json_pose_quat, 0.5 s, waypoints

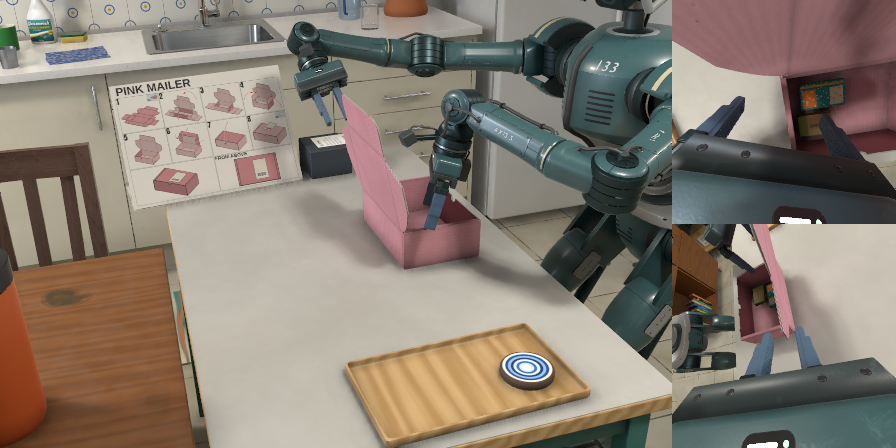R 600 -206 1021, -16 70 -69, 98 1 -21, 31. L 511 119 920, 26 -6 -96, -35 -94 -4, 104. Base. Camera 1000 1309 1515, -22 -87 -43, -96 27 -4
{"right": {"position": [0.600, -0.206, 1.021], "rotation": [0.340, -0.675, -0.625, -0.196], "gripper": 0.031}, "left": {"position": [0.511, 0.119, 0.920], "rotation": [0.005, 0.974, -0.179, 0.137], "gripper": 0.104}, "base": [0.000, 0.000, 0.000]}

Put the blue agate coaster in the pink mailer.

{"left": {"position": [0.509, 0.197, 0.914], "rotation": [0.004, 0.927, -0.356, 0.114]}}
